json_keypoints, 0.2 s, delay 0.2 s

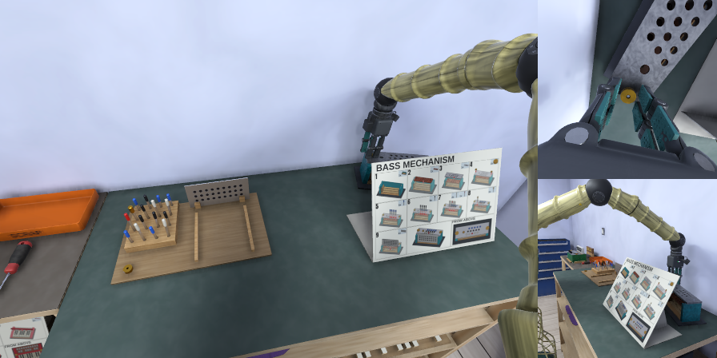R 910 -469 134, 0 0 -100, -100 -4 0, 31. Base. Head -5 41. Camera 135 -8 694, 75 -7 -65, -9 -100 0
{"arm": {"points": [910.5, -468.7, 254.4, 936.0, -467.9, 134.4, 884.8, -470.1, 134.4]}, "base": [0.0, 0.0, 0.000], "head": [-0.091, 0.712]}

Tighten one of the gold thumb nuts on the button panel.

{"arm": {"points": [910.5, -470.1, 253.4, 926.3, -449.7, 133.4, 894.2, -489.7, 133.3]}}
